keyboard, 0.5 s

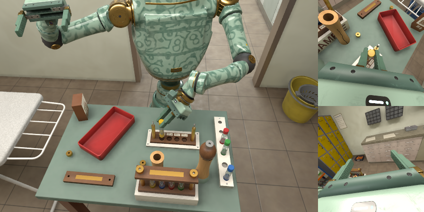R -328 299 555, 15 13 -98, -99 2 -15, 110. L -11 679 517, -64 71 -30, -41 1 91, 19. Base. Camera 808, -2 75 66, 100 3 0

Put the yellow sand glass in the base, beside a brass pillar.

L> a1 f10 w1 x4
